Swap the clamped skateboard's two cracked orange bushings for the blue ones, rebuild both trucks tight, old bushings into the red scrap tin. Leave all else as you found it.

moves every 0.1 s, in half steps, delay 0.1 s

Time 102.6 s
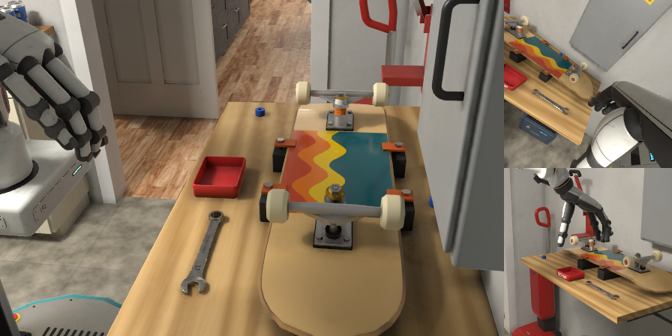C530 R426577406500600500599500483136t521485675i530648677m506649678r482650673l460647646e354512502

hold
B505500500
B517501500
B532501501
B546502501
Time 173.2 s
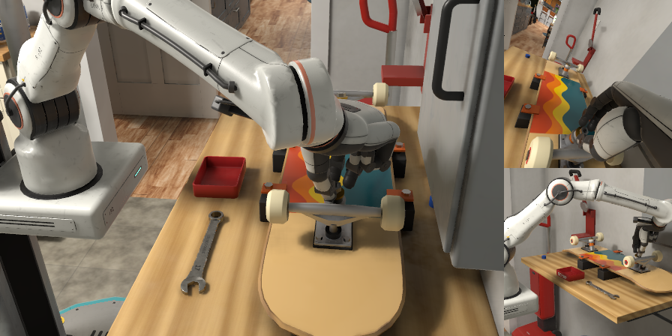C530 R528610421507597525569477569016t523548676i534584677m509586678r486561579l469559572e433533453

R495496504500582515500
R495498504500580515500
R495498504500578515500t500501499
R495498504499572513500t499501500r500499502l500499502
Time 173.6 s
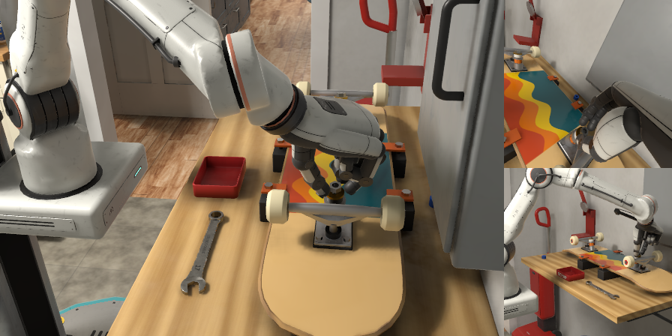C530 R528610421508597523598488517017t524547676i534585677m509586678r486561579l469559572e420521467

R497496503498566512500t499499500i500501500m500501500r500499505l500498505
R498496505498556512500t498499501r500498504l500498504
R497498503498548512500t499499501i500502501r500498509l501498507
R497498503498546512500r500499506l501500505
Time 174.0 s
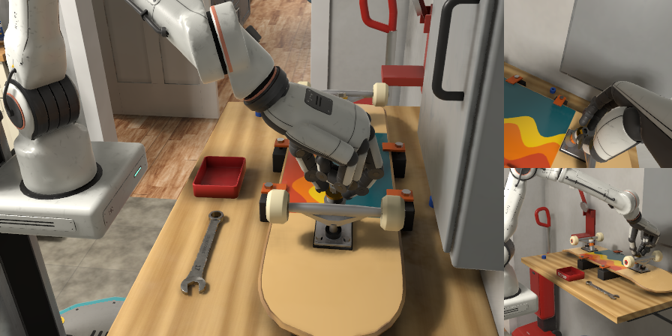C530 R528610421509597520596497472018t522547676i534586677m509587678r486559584l469557577e413516477

R499498503498544510500t499499500r500500505l501500504
R499498503498542510500r500500503l501500502
R499498503498542510500r500500503l500500502
R499498503500544511500r500499502l500500502
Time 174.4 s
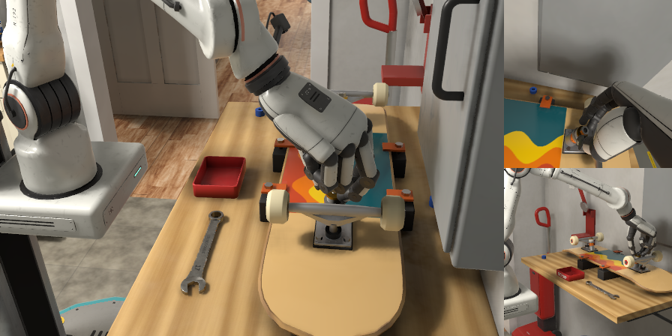C530 R528610421508598518582504442020t521546677i534587678m509587678r486558591l470556582e411515481

R499498503500544511500r500499502l501499502
R501498502498544512500l501499501
R501498502498546512500
R500498500500534509500
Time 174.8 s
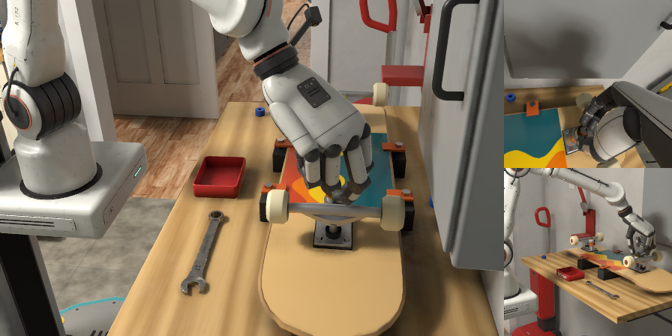C530 R528609422508598517561509421020t521546677i534587678m509587678r486557594l470555585e412515483

R497498499498516505500
hold
R497500499
hold
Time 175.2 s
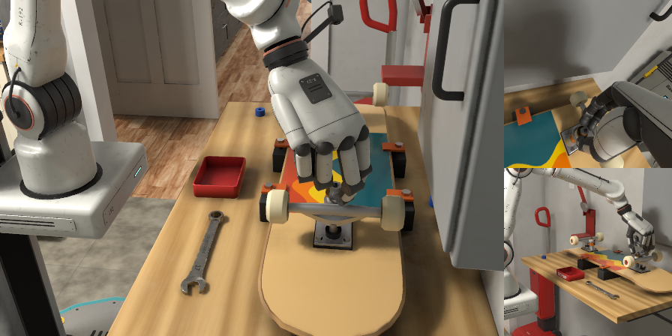C530 R528609422507599516548511413020t521546677i534587678m509587677r486557594l470555584e414515483

Rm500501501
Rt500503500i500496500m500498501
R498500501500496500500t500505500i500494500m500496501
R498500501499492498500i500494500m500495500
R497498499500486496500t500504500m500495500
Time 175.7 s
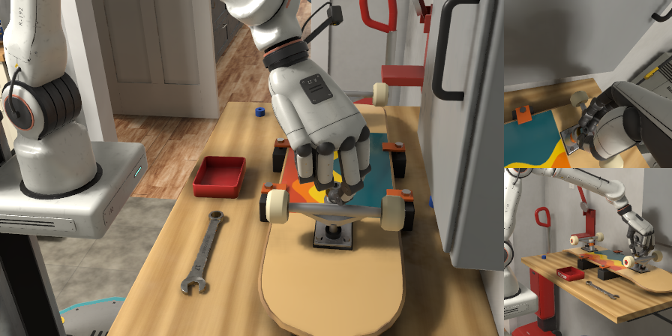C530 R528610422506599515551510414012t521549677i534582679m509583678r486557594l470555584e414515483

R497498499500480496500t500505498i499496498m500497498r500500499
R498498501499472494500t501516495i498492497m499493496r500500496l500501497
R496498502499464492500t502523491i498489495m499489494l501500496
R496498502500458489500r500500496l501501496
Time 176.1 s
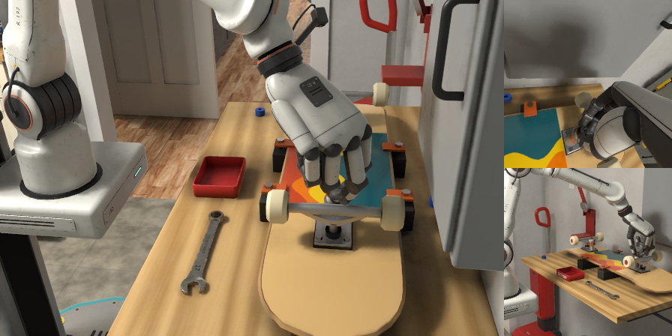C530 R528610422507599516564508424009t522551676i534580678m509582678r486557591l470556582e413515483

R497498499500458489500t502522492i498489496m500488494r500500496l501501496
R498498501500458489500t502523491m500487493r500500496
R500498500500458489500t502524491i497488496r500501496l500501497
R500498500502458488500r500501496l500501497
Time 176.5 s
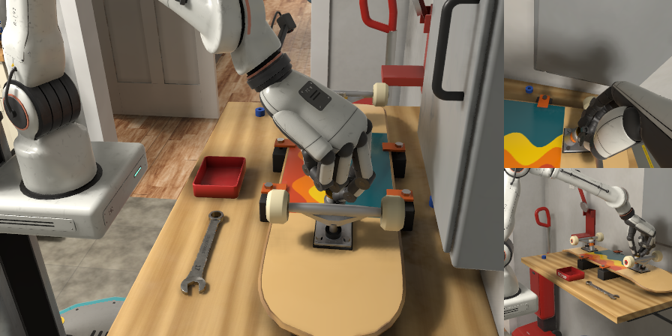C530 R527610421508598517587501451007t522553676i535580677m509582678r486557586l470557577e412515480

R500496500502456488500t502523491i497489496m499487494r499501496l500501497
R500496500500452489500
R500496500500450489500t502522492i497490496m500488494r499501497l500501497
R500496500501446487500t501521493m500489495r500502498
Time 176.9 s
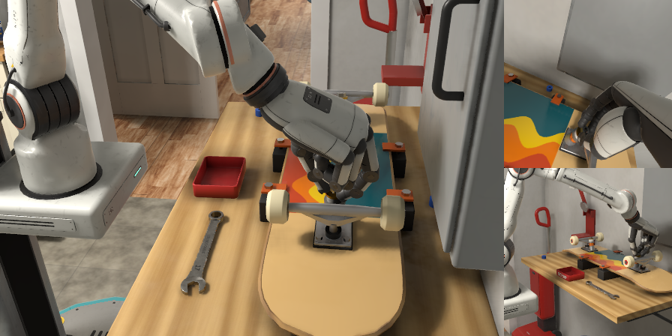C530 R527610421509598518599494484007t522552676i534580677m508582677r486558582l469558574e415517474

R500496500500436485500
R500496500500428485500t501520493i497491497r500502499
R500496500500422485500m500490495r499502499
R500496500500420485500t502520493i498492497
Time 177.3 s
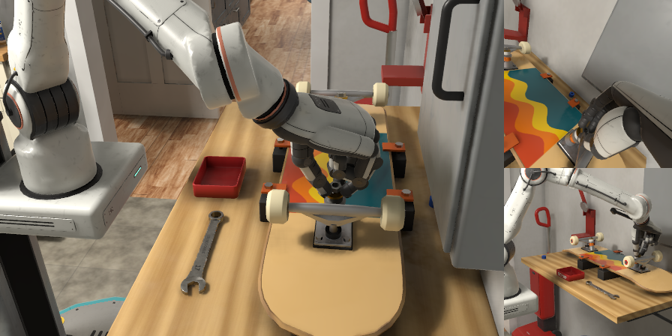C530 R528610421509597521595485528007t521552676i533580678m508581678r486560580l469559572e421521466

R500496500500416485500t501519493
R500496500500418485500m500491496
R500496500501424487500t501518494
R501496502502430488500
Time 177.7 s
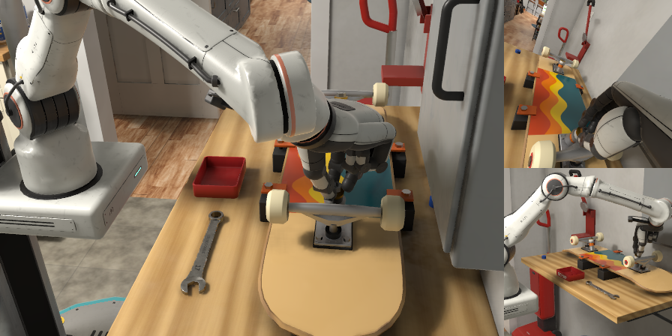C530 R528610421508597524553476581007t522552676i534580678m508581678r485561580l469559572e438539449

R501496502501450493500t500518494
R499496503502478499500
hold
R499496503
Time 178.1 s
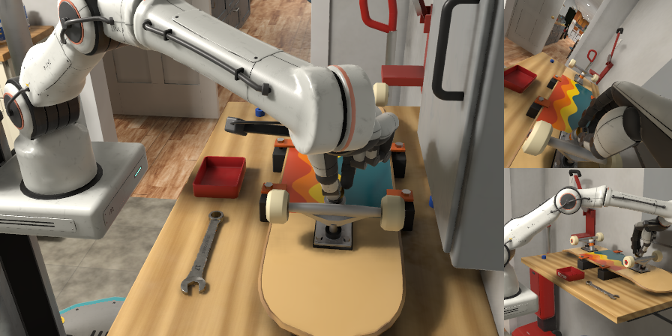C530 R528610421507596526533473591007t522552676i534580678m508581678r485561580l469559572e444548444

hold
Rt499516494i498492497m500493496
Rt500508498i499496499m500496499
Rt501500500i500501500m500500501
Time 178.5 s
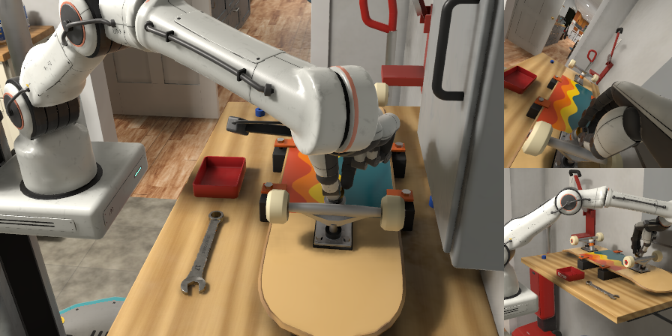C530 R528610421506596526533473590008t522552676i534580678m508581678r485561580l469559572e445549444

Rt500499500m500501500
Rt500499500i500502500m500502500
Rt500499500i500502500m500503500
Rt500498500i500503500m500504500
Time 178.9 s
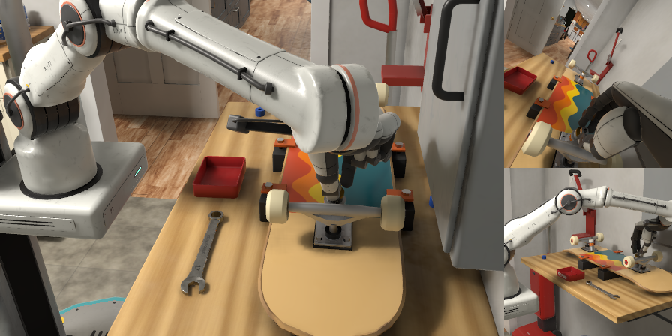C530 R528610421506596526533473591013t522549677i534583678m508583678r485561580l469559572e445549444

Rt500495500i500505500m500505500r500498505l500499502
Rt499495500m501504500l501497508
Rt500498500i500503500m501503500r501496506l500498505
Rr501498507l500499503
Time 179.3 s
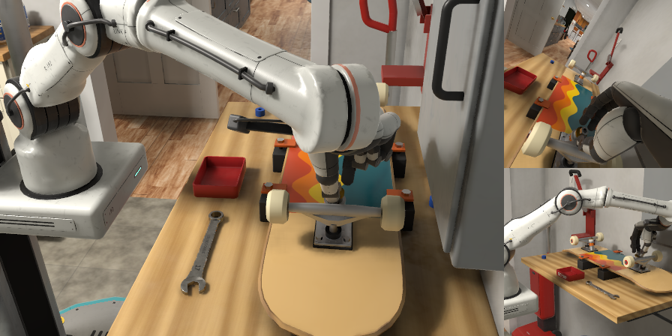C530 R528610421505596526533473591021t522545676i534587678m508588678r486559585l469556577e445549444

R497488499t499499500r500499506l501498504
R496470495r499501505l502498504
R495456493r500500503l501499504
R495454493r500500502
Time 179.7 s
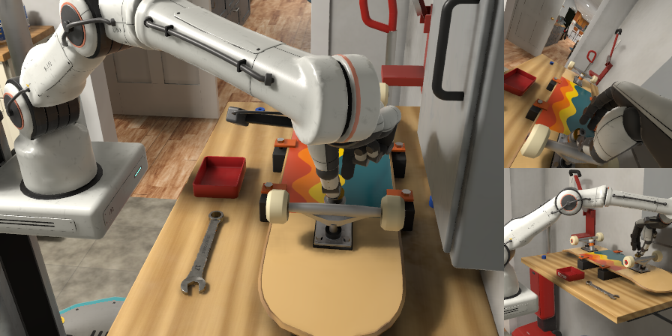C530 R528605420506596526533474591023t521544676i534588678m509589678r486557592l470554582e444549444

R498466494l500501502
R499486498500498500500r500500501
R498498501
hold
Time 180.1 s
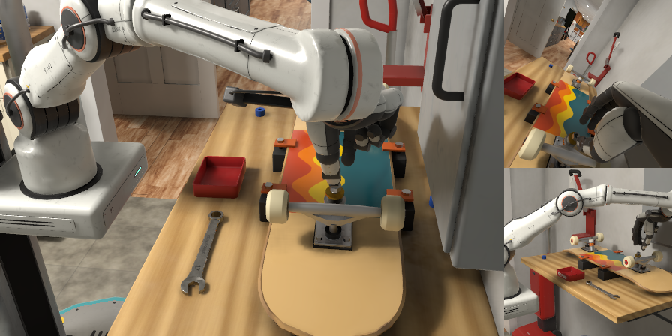C530 R528601419505596526532474591023t521544676i534588678m509589678r486557594l470555584e445550443

hold
Rt500498501i500504501m500499499
Rt500484503i499520504m499487488
Rt500463503i498541503m499474464
Rt500452499i490544499m500477445
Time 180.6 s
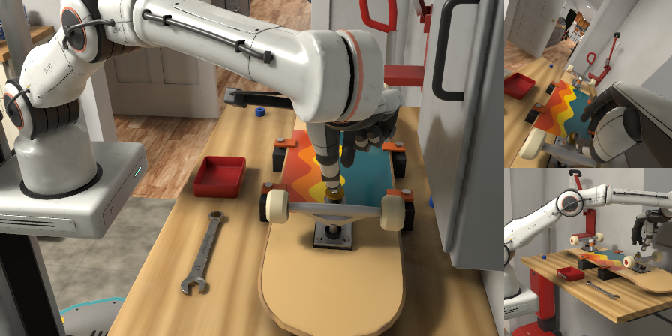C530 R528601419505596526532474591044t521527680i533611682m507572661r486557594l470555584e445550443

Rt501462497i491536495m501488450
Rt501475496i492520495
Ri496509497m501499489
Rm501501494
